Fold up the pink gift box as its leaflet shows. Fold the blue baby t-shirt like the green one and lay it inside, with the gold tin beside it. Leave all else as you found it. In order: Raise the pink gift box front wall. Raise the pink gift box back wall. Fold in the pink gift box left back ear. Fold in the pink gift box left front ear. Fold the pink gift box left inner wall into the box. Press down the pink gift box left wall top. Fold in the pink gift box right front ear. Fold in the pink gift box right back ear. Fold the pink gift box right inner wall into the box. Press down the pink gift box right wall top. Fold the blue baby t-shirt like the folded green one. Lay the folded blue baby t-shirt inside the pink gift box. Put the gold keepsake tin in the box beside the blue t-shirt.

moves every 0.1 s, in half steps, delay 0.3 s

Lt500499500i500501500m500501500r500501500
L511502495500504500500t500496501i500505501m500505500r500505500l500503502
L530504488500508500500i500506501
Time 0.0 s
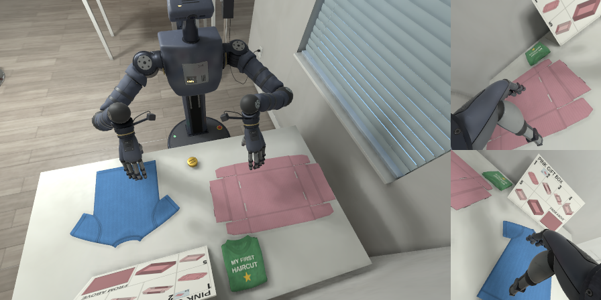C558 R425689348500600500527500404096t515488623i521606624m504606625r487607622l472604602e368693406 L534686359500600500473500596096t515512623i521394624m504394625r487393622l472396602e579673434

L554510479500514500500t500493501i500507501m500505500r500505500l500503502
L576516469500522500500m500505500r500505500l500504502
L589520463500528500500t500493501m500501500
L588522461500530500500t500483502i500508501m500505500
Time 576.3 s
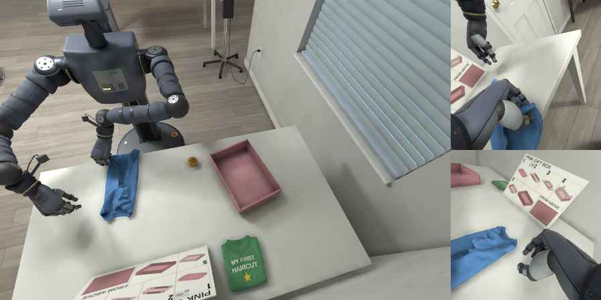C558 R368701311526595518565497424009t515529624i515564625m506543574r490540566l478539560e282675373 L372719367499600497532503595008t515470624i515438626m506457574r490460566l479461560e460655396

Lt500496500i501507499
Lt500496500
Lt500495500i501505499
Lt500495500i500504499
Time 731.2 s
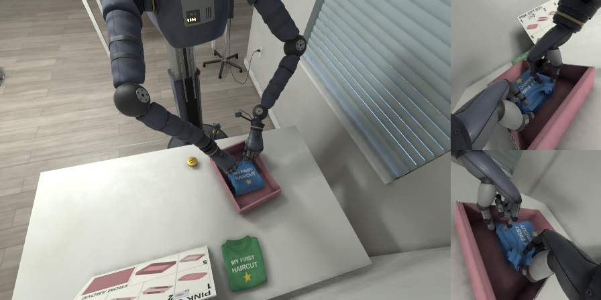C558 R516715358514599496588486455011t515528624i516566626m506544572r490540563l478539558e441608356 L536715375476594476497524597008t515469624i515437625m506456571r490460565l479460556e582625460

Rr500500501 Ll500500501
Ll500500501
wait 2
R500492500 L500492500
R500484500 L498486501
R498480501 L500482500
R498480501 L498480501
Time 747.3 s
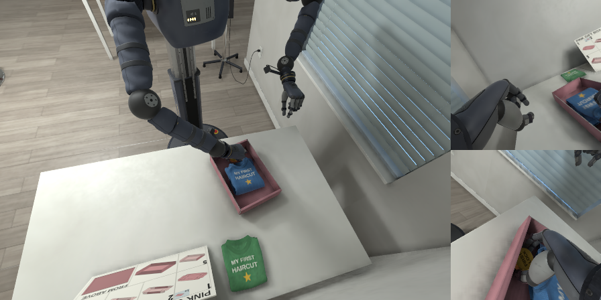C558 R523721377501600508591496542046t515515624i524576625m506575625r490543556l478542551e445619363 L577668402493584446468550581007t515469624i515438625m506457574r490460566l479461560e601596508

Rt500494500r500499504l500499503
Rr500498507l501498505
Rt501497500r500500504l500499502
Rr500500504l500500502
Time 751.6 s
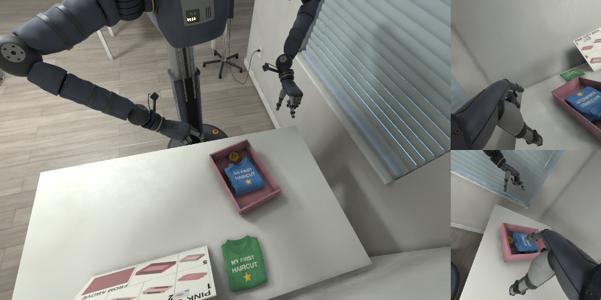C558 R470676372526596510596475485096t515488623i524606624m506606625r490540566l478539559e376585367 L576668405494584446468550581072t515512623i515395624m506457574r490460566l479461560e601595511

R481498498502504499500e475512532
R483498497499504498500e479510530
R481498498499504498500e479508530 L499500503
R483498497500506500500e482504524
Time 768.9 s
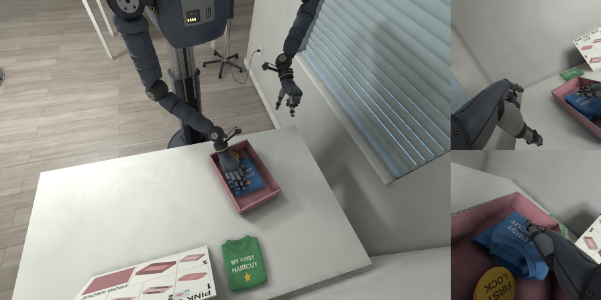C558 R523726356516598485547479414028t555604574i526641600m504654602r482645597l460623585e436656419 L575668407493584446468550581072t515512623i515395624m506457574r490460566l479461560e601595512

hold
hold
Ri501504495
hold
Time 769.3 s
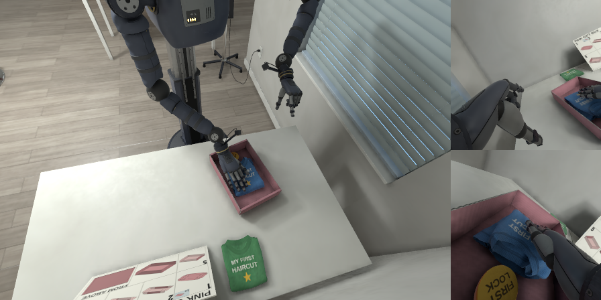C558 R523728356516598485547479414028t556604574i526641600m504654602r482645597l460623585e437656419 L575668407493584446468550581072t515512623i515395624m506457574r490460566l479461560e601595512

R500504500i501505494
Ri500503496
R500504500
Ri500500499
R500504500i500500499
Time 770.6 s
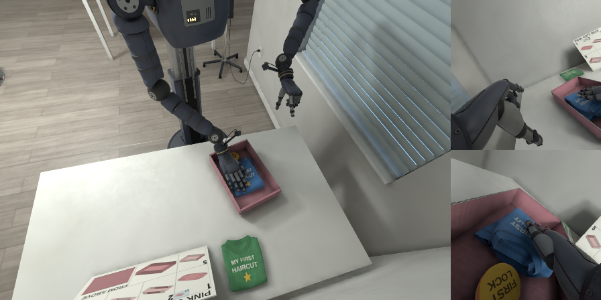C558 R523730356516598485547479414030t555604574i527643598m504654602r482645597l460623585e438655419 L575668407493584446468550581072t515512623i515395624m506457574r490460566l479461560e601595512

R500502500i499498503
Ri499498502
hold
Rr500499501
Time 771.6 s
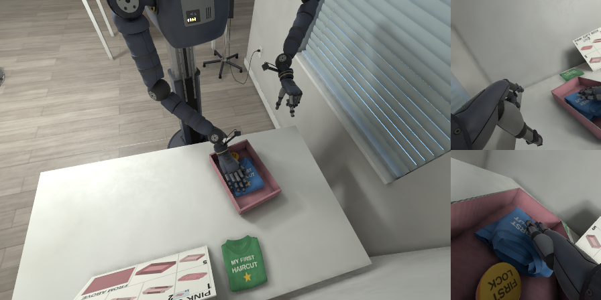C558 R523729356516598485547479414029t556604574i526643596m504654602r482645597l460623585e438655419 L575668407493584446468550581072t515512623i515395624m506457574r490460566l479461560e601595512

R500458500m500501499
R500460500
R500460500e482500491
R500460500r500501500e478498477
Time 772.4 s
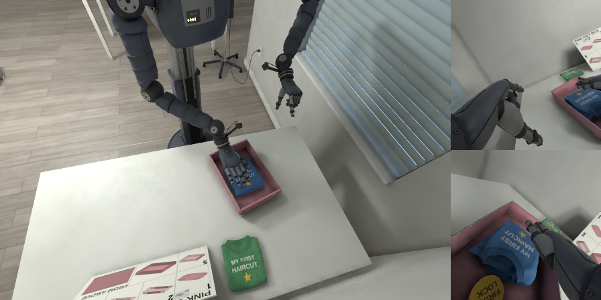C558 R523715357516598485547479414030t555604574i526643596m504654602r482645598l460623585e432656418 L575668407493584446468550581072t515512623i515395624m506457574r490460566l479461560e601595512

R500474500r500500499
R500484500
Rr500499501
hold
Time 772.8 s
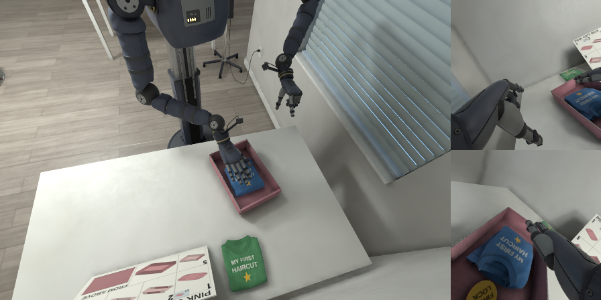C558 R523707357516598485547479414030t556604574i526643596m504654602r482646596l460623585e428655412 L575668407493584446468550581072t515512623i515395624m506457574r490460566l479461560e601595512

hold
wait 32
R488490503499498498500
R474476510499496498500e463496491
R453462517499494498500e438492489
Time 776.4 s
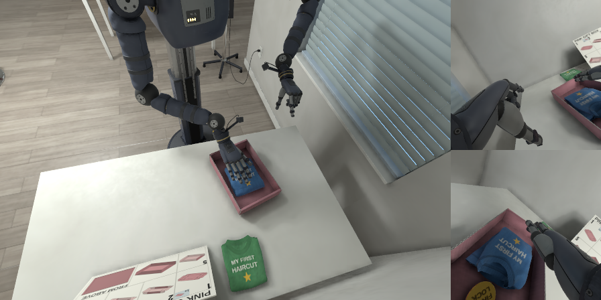C558 R523705357516598485547479414030t555604574i526643596m504654602r482645597l460623585e427655412 L575668407493584446468550581072t515512623i515395624m506457574r490460566l479461560e601595512

R438454522498494496500e421490495
R430454526498492496500
R426460526498492496500
R425468524498492496500
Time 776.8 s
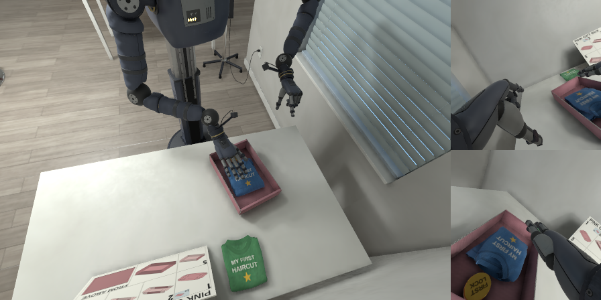C558 R516699359518597485549478416030t556604574i526643596m504654602r482645597l460623585e420654411 L575668407493584446468550581072t515512623i515395624m506457574r490460566l479461560e601595512

R422476521498492496500
R420480522499492498500
R419480520499494498500
R419480520500494496500
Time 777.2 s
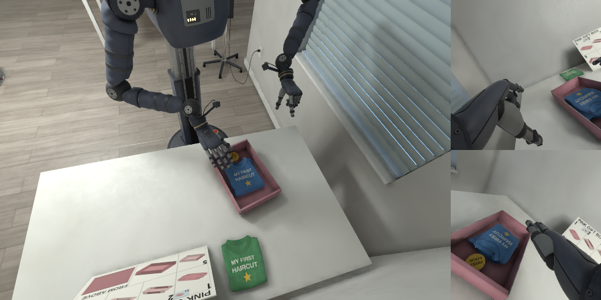C558 R500691365522596484553475419030t556604574i526643596m504654602r482645597l460623585e400650412 L575668407493584446468550581072t515512623i515395624m506457574r490460566l479461560e601595512

R416482519500492496500e410434502
R414484520499492498500e412426501
R414486518499494498500e417422508
R411490517499494498500
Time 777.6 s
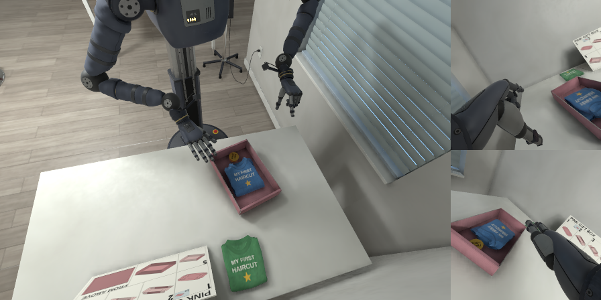C558 R485687369525596485556473422030t556604574i526643596m504654602r482645597l460623585e381641415 L575668407493584446468550581072t515512623i515395624m506457574r490460566l479461560e601595512

R409492518498492496500
R408492516498492496500
R410496515501494497500
R429500513501496497500
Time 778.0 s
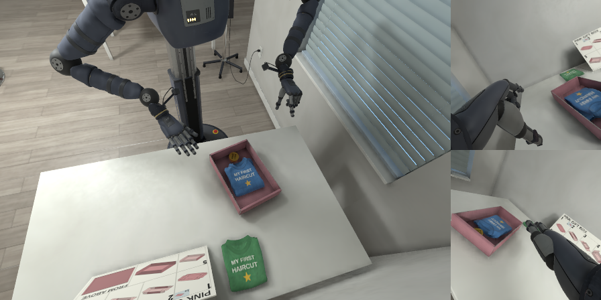C558 R464684374528595485560471426030t556604574i526643596m504654602r482645597l460623585e363624417 L575668407493584446468550581072t515512623i515395624m506457574r490460566l479461560e601595512

R451502508500496500500
R475500503
R492500502
hold
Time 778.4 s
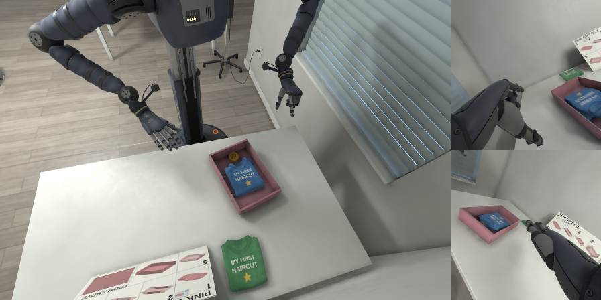C558 R448683377531594487563469429030t556604574i526643596m504654602r482645597l460623585e352608426 L575668407493584446468550581072t515512623i515395624m506457574r490460566l479461560e601595512

hold
R500500500
hold
hold
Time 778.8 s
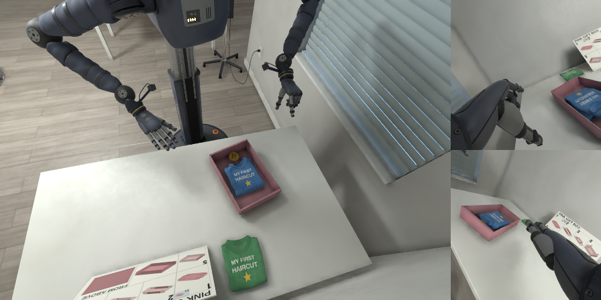C558 R446683377531594487564469429030t556604574i526643596m504654602r482645597l460623585e351605428 L575668407493584446468550581072t515512623i515395624m506457574r490460566l479461560e601595512

hold
hold
hold
hold
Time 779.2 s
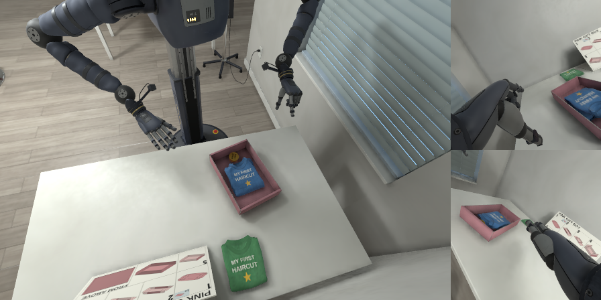C558 R445683377531594487564469429030t556604574i526643596m504654602r482645597l460623585e351606428 L575668407494584446468550581072t515512623i515395624m506457574r490460566l479461560e601595512

hold
hold
hold
hold
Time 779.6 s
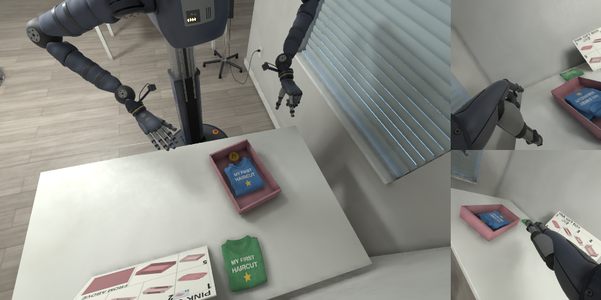C558 R445683377531594487564469429030t556604574i526643596m504654602r482645597l460623585e351606428 L575668407493584446468550581072t515512623i515395624m506457574r490460566l479461560e601595512

done
